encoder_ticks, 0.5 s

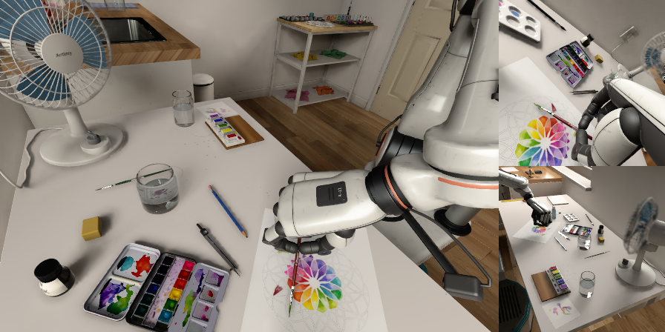R joints -30 -9 125 -65 78 60, 463 80 41, -13 -18 -98, 81 -59 0, 0, tips 24 56 155, 27 77 156, 9 64 89, -15 61 80, -31 57 75. Torso joints 241. Base. Camera 686 247 436, -41 -66 -63, -87 48 7
1701,1945,3473,1311,2931,2727,0,24,56,155,27,77,156,9,64,89,-15,61,80,-31,57,75,241,0,0,2048

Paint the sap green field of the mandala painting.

1710,1924,3496,1313,2918,2728,0,26,61,152,28,72,153,9,64,89,-14,61,80,-31,56,75,241,0,0,2048
